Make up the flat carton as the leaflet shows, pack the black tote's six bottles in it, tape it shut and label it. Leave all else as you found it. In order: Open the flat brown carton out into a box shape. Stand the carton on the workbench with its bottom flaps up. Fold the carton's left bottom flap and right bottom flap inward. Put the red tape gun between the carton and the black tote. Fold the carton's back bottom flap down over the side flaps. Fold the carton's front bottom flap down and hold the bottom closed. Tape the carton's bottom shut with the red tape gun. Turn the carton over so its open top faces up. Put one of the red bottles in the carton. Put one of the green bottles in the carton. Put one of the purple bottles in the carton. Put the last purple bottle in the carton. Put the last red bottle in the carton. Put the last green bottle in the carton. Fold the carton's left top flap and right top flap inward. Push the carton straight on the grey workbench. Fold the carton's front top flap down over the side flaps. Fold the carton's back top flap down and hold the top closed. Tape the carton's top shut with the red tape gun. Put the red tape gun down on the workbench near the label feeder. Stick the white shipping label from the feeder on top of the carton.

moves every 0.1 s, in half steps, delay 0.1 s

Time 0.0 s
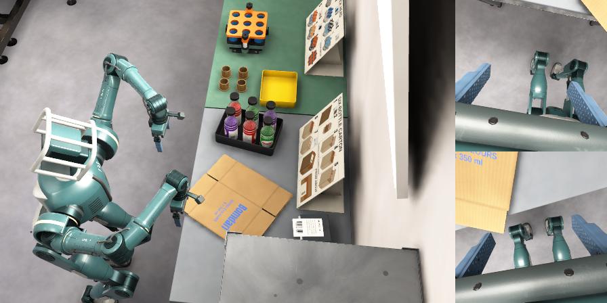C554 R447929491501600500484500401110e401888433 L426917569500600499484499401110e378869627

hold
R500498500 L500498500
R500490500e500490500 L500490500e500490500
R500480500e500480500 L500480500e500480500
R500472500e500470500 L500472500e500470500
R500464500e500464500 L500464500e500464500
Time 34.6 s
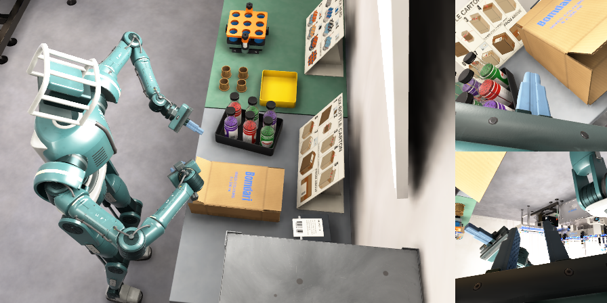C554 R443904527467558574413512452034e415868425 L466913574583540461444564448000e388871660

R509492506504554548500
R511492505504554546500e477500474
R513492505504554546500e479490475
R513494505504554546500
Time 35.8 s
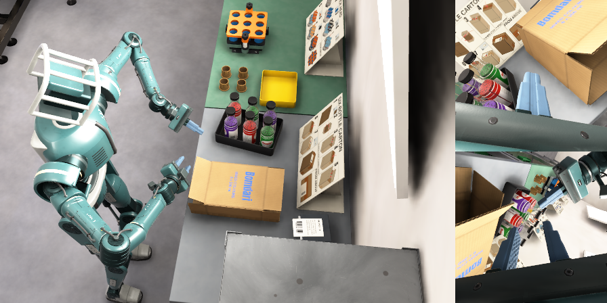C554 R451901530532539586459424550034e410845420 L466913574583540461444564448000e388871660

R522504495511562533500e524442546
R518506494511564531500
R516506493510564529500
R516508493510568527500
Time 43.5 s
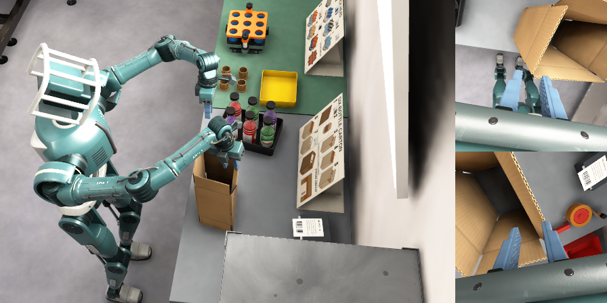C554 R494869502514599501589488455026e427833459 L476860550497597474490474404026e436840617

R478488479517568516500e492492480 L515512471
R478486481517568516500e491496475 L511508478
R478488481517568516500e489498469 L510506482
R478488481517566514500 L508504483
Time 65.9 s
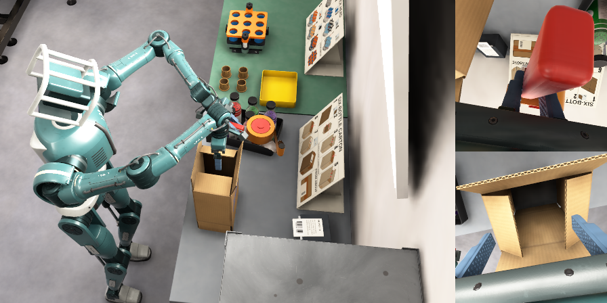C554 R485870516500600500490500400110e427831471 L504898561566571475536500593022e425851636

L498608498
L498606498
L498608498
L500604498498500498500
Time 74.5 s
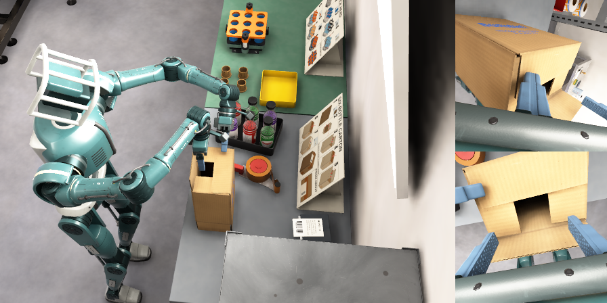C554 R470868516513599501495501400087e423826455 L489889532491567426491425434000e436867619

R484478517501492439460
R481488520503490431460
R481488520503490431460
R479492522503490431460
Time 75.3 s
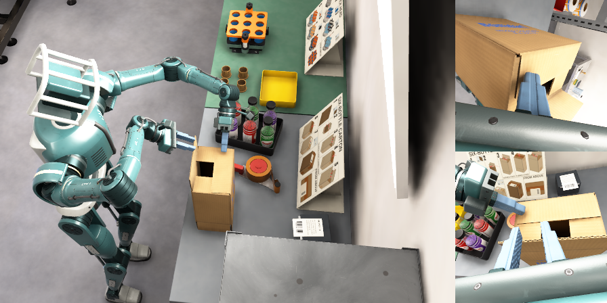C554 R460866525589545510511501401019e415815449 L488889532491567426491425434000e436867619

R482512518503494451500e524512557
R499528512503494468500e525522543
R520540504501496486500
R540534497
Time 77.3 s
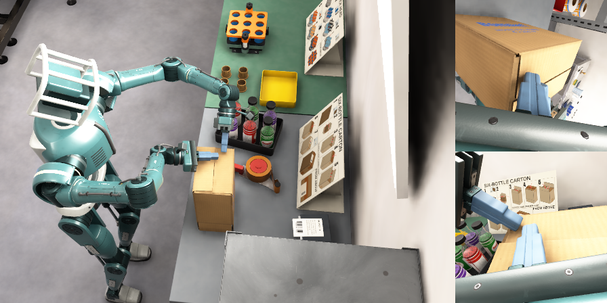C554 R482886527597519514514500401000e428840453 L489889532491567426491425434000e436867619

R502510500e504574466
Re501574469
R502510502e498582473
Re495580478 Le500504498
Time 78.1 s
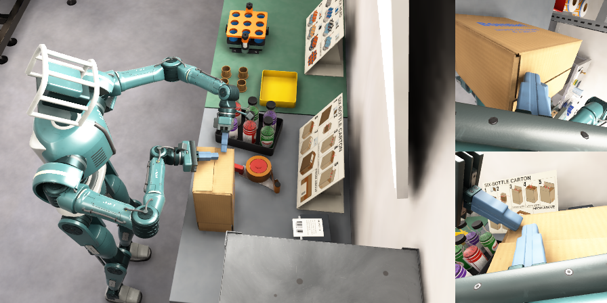C554 R482886526597519514515500401000e427863445 L488889532491567426491426434000e436867619

L506480536502502498540
L509478551507508485540
R500510500 L506490555513516470540
L503512550520524457540e482482533
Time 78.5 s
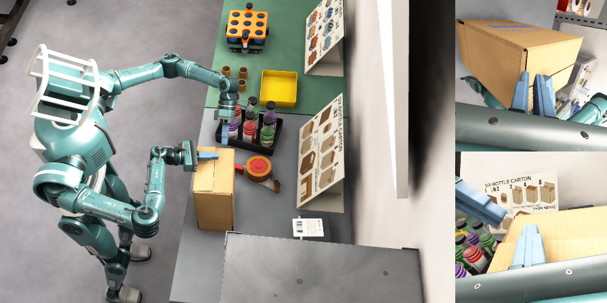C554 R483886526597519514515500401000e427863445 L489885541494571430479431431017e434865623

L503532544525530450535
L502540537528536447500
L500544535530540449500
L501544533529540451500
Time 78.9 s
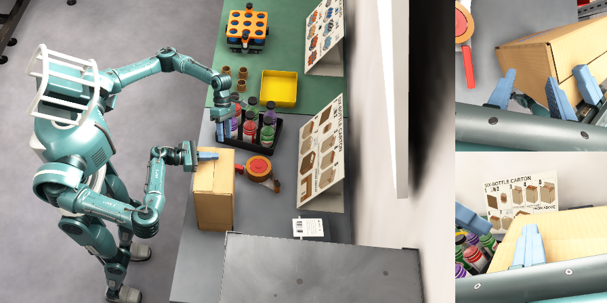C554 R483886526597519514515500401000e427863445 L489893550508584446439462431052e431863629

L501544531531542454500
L500544529532544456500
L501544525532546460500
L501542523531548462500e489502514
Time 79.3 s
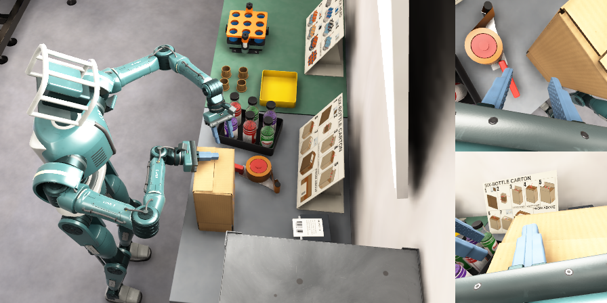C554 R483886526597519514515500401000e427863445 L489903556523590462412502452052e428865633

L499542522533548462500e489500514
L500542520533550464500e489500514
L500544518534552467500
L501542515534550469500
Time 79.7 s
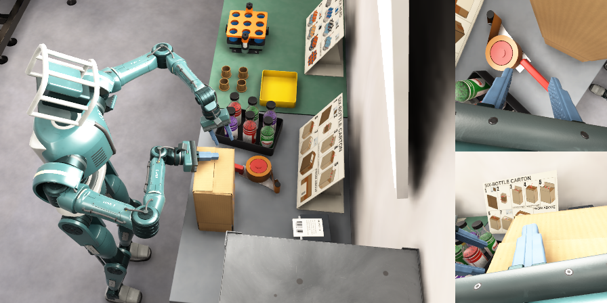C554 R483886526597519514515500401000e427863445 L489912561535590474406535493052e425865636

L501544513534552469500
L501544513536552469500
L500542510535552471500
L500540508535554473500
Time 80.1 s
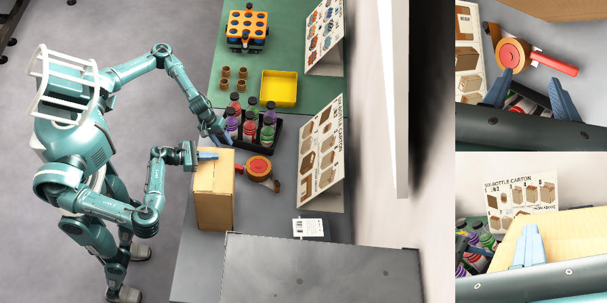C554 R483886526597519514515500401000e427863445 L489921563547586481423551539052e424867637

L501542506534554475500
L501542506536554475500
L501540506537554473500
L501538504536554475500e498502502
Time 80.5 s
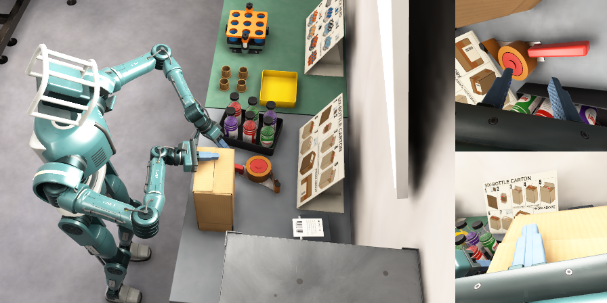C554 R483886526597519514515500401000e427863445 L489930565556581483458546578052e422869638

L500540502536554475500
L502538502534554475500
L500538502536554477500
L500538502536552477500
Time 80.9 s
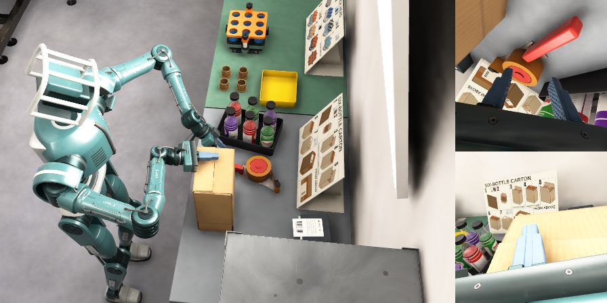C554 R483886526597519514515500401000e427863445 L489938565563575480502524597052e422870639

L500534502532550476500
L500528502527542481500
L502520502519528488500
L502510500510516494500
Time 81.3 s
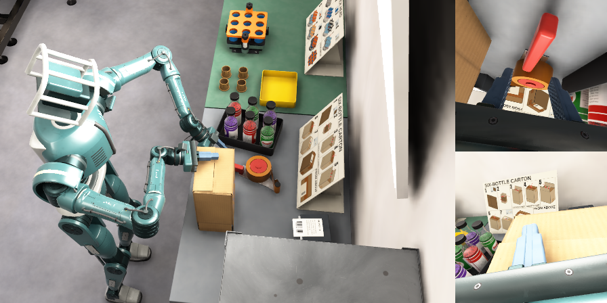C554 R483886526597519514515500401000e427863445 L488944566566571475534501594052e421871639

hold
hold
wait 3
L502502500
hold
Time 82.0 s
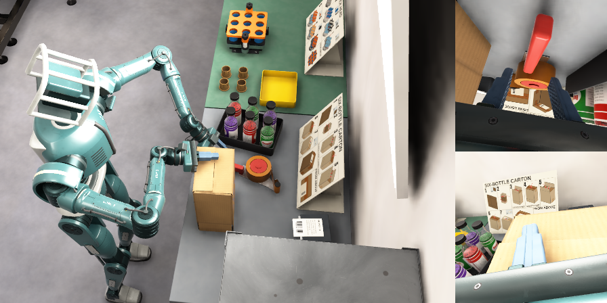C554 R483886526597519514515500401000e427863445 L489944566566571474536500593052e421871639

L502502500
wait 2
L515518495
L531534489
L536542484
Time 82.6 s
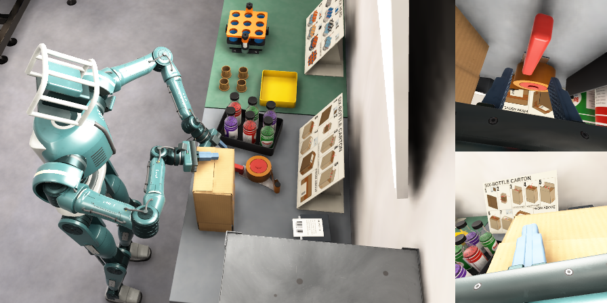C554 R483886526597519514515500401000e427863445 L492948564566571474536500593052e423873636

L538544486500498500500
L538542486
L534538487
L529532488
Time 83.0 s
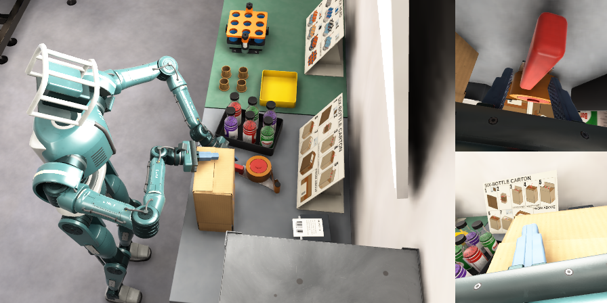C554 R483886526597519514515500401000e427863445 L500957561566571475536500593052e428879628

L525528491
L515516495
hold
hold
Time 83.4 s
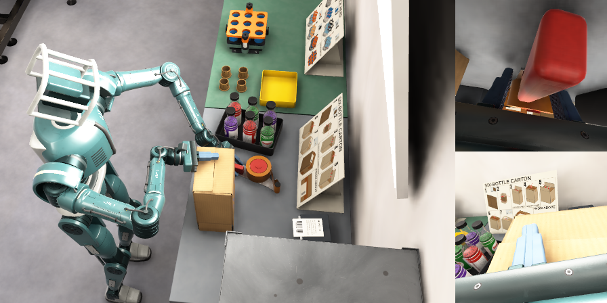C554 R483886526597519514515500401000e427863445 L503961560566571475536500593052e430881625

L500500500500500500460
L502500500500500500460
L502500500500500500460
L502502500500500500461
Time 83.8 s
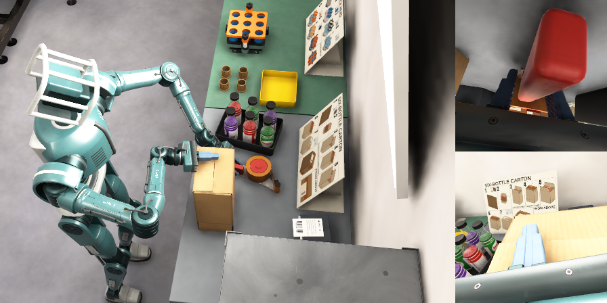C554 R483886526597519514515500401000e427863445 L503961560566571475536500593030e429881625

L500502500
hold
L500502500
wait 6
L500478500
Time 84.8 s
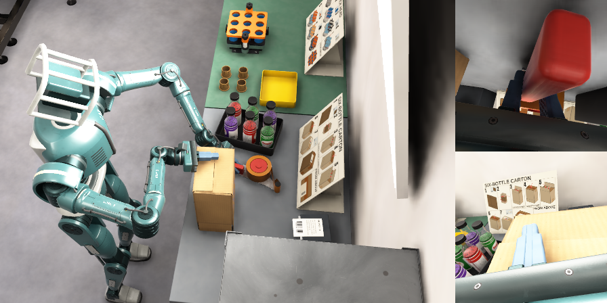C554 R483886526597519514515500401000e427863445 L503961560566571475536500593022e429881625

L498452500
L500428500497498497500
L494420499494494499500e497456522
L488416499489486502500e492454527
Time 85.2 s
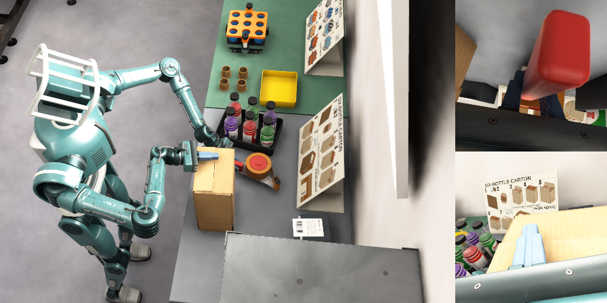C554 R483886526597519515515500401000e427863445 L502950560566571475534502594026e429872629

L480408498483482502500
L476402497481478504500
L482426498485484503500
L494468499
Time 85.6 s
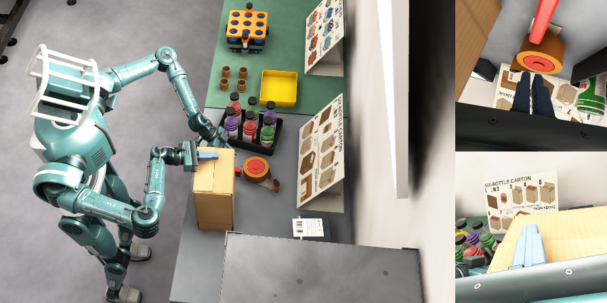C554 R483886526597519514515500401000e427863445 L498929559568569475521514597000e426865635

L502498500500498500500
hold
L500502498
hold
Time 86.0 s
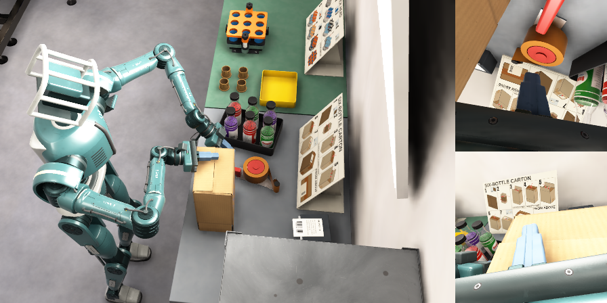C554 R483886526597519514515500401000e427863445 L497927559568569476519515597000e426865635

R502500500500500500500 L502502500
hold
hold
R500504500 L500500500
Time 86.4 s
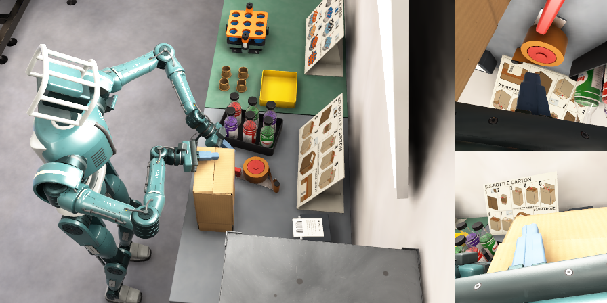C554 R483886526597518514515500401000e427863445 L497928559568569476519515597000e426865635

hold
L498502502500500500540
L487518503504502499540
L473538502509504498540
L460556503513506499540
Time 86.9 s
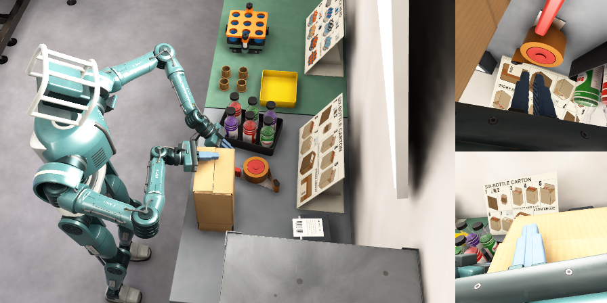C554 R483886526597518514515500401000e427863445 L495930560568569477520513597017e426867635

L452568506517510498500
L458560505515508497500
L469544503511506498500
L485522503
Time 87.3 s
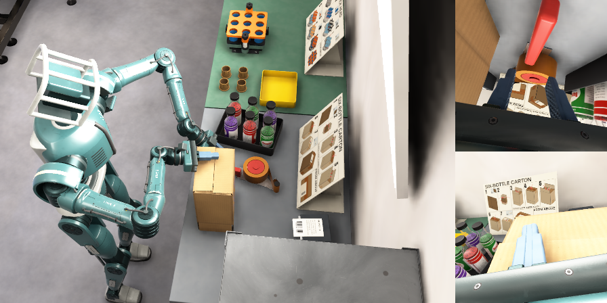C554 R483886526597518514515500401000e427863445 L486943560568570480526502597052e425873635

L496508501
hold
hold
L517516496
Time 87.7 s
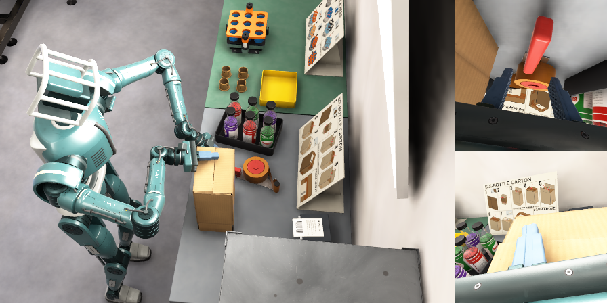C554 R483886526597518514515500401000e427863445 L485945561568571481527500596052e424873635

L533534491
L541544489
L543544489500498500500
L540540488
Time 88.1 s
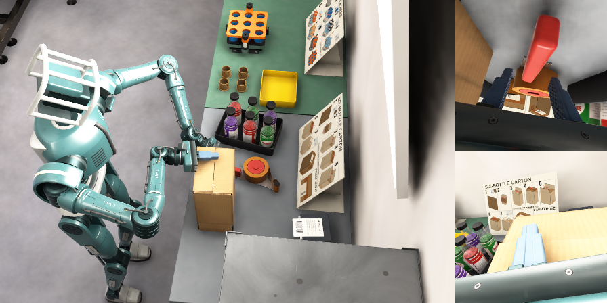C554 R483886526597518514515500401000e427863445 L493953559568571481526500596052e428878629

L535536489
L531532491
L526526494
L515516497
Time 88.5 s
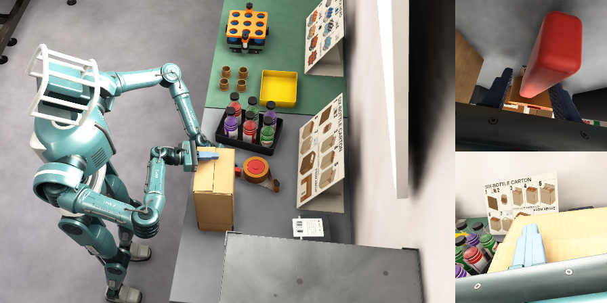C554 R483886526597518514515500401000e427863445 L500960557568571481526500597052e431881622

hold
hold
L502502500500500500460
L502500500500500500460
L502500500500500500460
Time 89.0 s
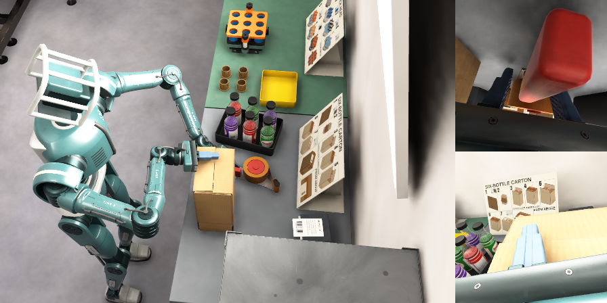C554 R483886526597518514515500401000e427863445 L500961556568571481526500597043e431882622

L500500500500500500460
L500502500500500500467
hold
L500502502
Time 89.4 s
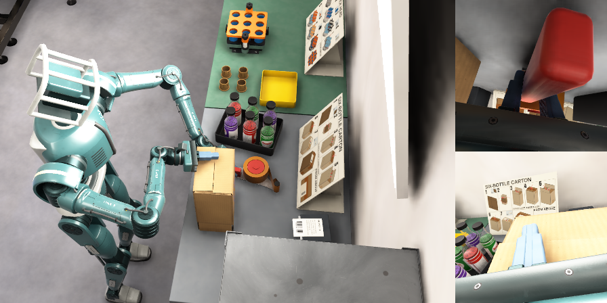C554 R483886526597518514515500401000e427863445 L500961556568571481526500596022e431882622

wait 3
L500476500
L500450500
L504428499
L500420498
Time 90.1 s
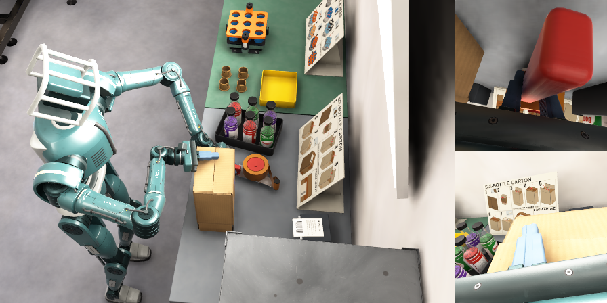C554 R483886526597518514515500401000e427863445 L500952557567572482526501597022e431876624

L498412498498498498500
L497404495
L497396495497498497500e496444518
L495390493497498497500e494444517
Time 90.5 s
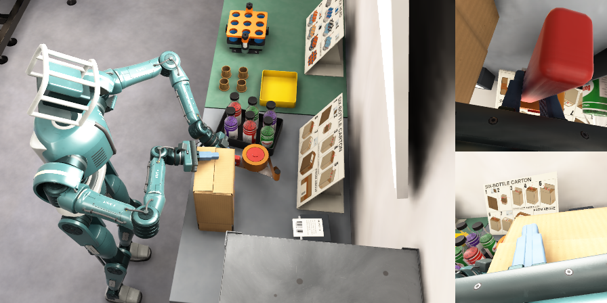C554 R483886526597518514515500401000e427863445 L499932556567572482524502597022e431865628

L495390493497496497500e495446515
Re500502500 L496390491495496497500e494448509
L496386489495496497500
L492388488494494499500
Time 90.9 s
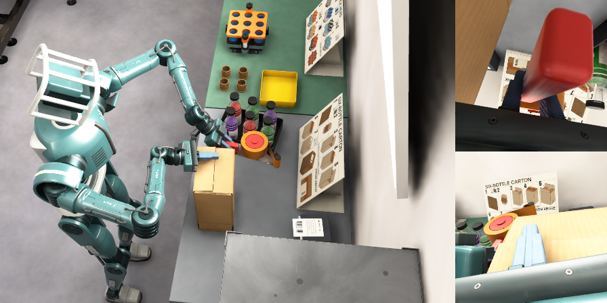C554 R483886526597518514515500401000e427863445 L497909554567572481521506598022e429853631

L491388484494492499500
L490390481492492498500
L489390477490492500500
L489394475488488499500
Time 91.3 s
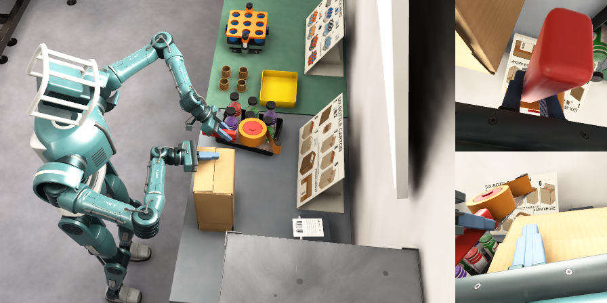C554 R483886526597518514515500401000e427863444 L495885550567572481514512598022e429844630

L488396471486486499500e501452478
L484396464485486501500e502450472
L483396459484482500500e504452466
L481402455479480501500e505454458
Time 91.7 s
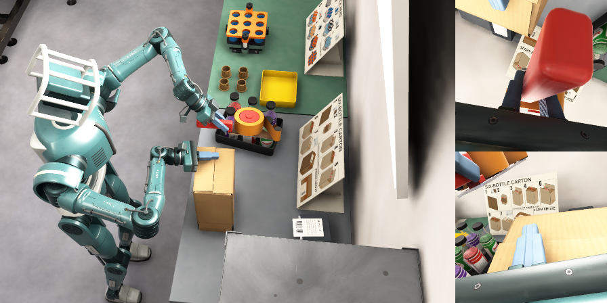C554 R483886526597518514515500401000e427863444 L491863542567571481502524597022e429833623

L479408448477476503500e506454454
L476412441473472502500e506454444
L474418433469468503500e506456438
L473428426464464506500e505460431
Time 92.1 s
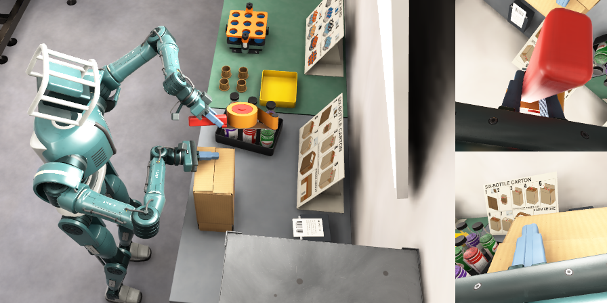C554 R483886526597518514515500401000e427863445 L486844530568571481480543588022e431823611

L473438418459460507500e503462423
L473446412455456508500e500466418
L474458414453452508500e498474420
L477468421453450508500e495480423
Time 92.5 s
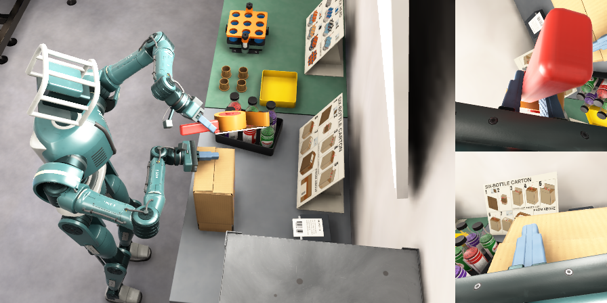C554 R483886526597518514515500401000e427863445 L479832509568571481446566552022e431816593

L482476426451450508500e492486426
L486480433451452508500e490490434
L489482438451452509500e491492439
L490484442453452510500e489494440
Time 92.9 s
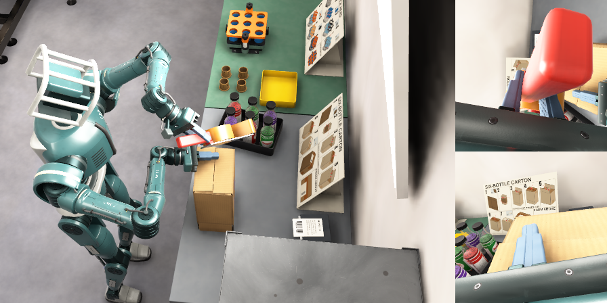C554 R483886526597518514515500401000e427863445 L476828496569570481430571508022e429814578

L493486449453450510500e486496444
L497486456453450510500e485498449
L501482461451450509500
L504480466451452509500
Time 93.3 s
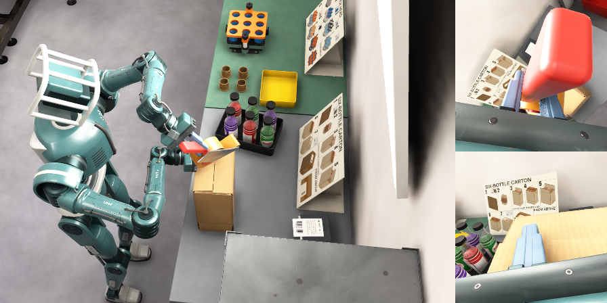C554 R483886526597518514515500401000e427863445 L475825485570569482433555450022e426813566

L506476473450452511500
L509474479452450512500
L511468486453450510500
L514464491453452510500
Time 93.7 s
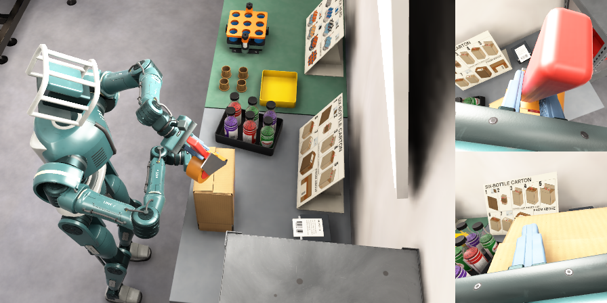C554 R483886526597518515515500401000e427863445 L477819480570569482456523414022e423814557

L517458498452452512500
L520458500452452512500
L520476504455454510500
L519506506461460508500e503502503
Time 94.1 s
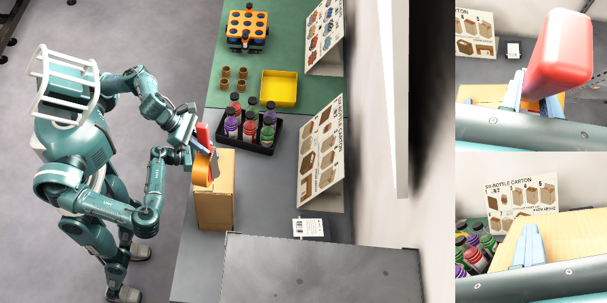C554 R483886526597518515515500401000e427863445 L481813481570569483485491402022e418813550

L513550507474474505500e532514532
L507586504487488503500e551530548
L502604502e552538544
L500600502e541538536
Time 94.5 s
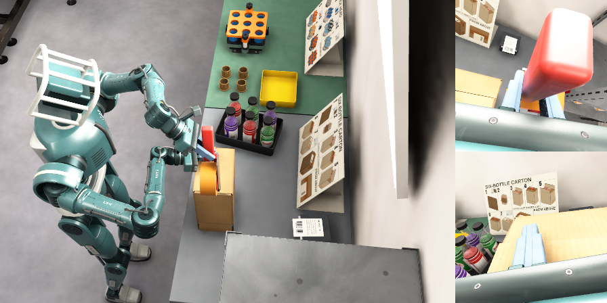C554 R483886526597518515515500401000e427863444 L483829481571569484498479402022e427818558

L498580502e528530523
L498554502500500502500
L498526500
L500506500
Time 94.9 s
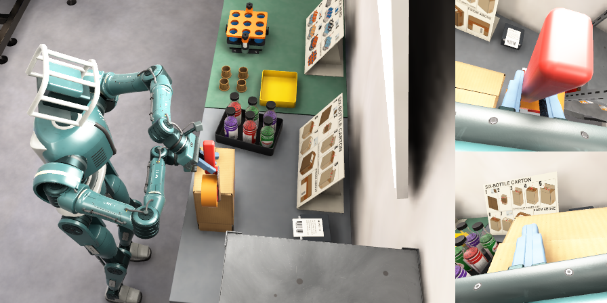C554 R483886526597518515515500401000e427863444 L483842481570569484498480402022e431824562

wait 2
L500498500498500500500
hold
R500508500 L500506500
R500510500 L500520502
R500514500 L500530502500500502500
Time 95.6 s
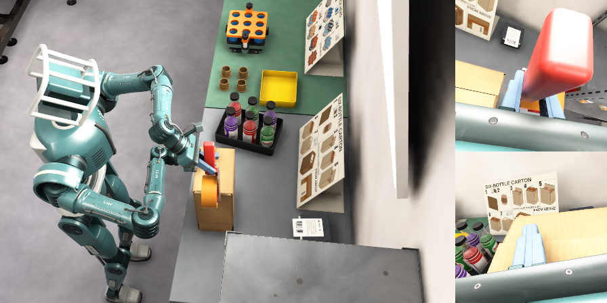C554 R483886526597518515515500401000e427863444 L482844481570569484498479402022e432825562

R500516500 L502532502
R500518500 L502534502500500502500
R500522500 L502534502
R500524500 L502534502500500502500
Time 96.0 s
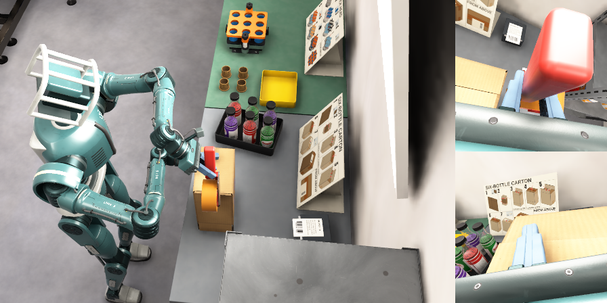C554 R483886526598516515515500401000e427864445 L482851482570570484498480402022e434828564

R500528500 L503532503
R500530500 L504524509500500502500
L503514521
L503504531
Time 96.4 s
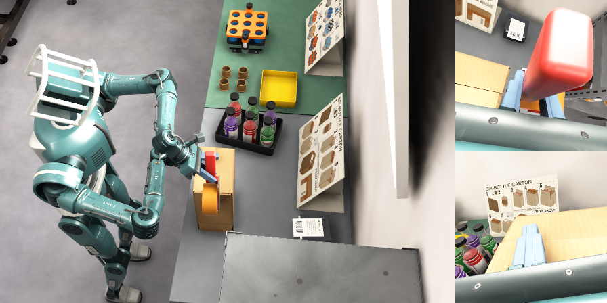C554 R483886526598515515515500401000e427865445 L483857483569571484498480402022e436831566

L504502536e506494538
L505502532
hold
hold
